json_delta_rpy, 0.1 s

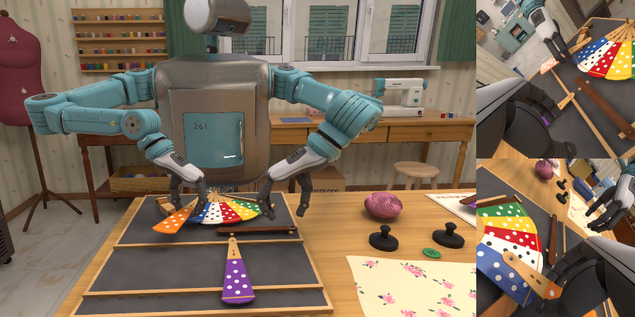R 481 -48 64, 4 -2 -100, 39 92 0, 28, tips 14 20 124, 21 62 125, 4 64 125. L 580 159 103, -1 0 -100, 0 100 0, 42, tips 15 -18 124, 21 -75 125, 4 -76 125. Base. Camera 1112 49 385, -95 3 -30, 3 100 -1

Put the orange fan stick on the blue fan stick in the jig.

{"right": {"position": {"x": -15.8, "y": 0.8, "z": 0.8}, "rotation": {"roll": 0.4, "pitch": -0.5, "yaw": -2.5}, "grip": 0.13}, "left": {"grip": 0.45}}
